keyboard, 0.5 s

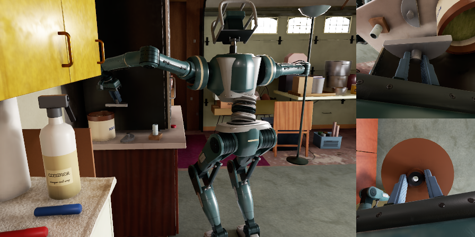R 510 277 1826, -11 96 27, 92 0 39, 35. L -338 228 1358, 24 89 38, -85 0 53, 22. Base. Camera 462, 0 24 97, 100 1 0

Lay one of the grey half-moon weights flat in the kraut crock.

R> x10 L> a65 f21 w28 e1 x22
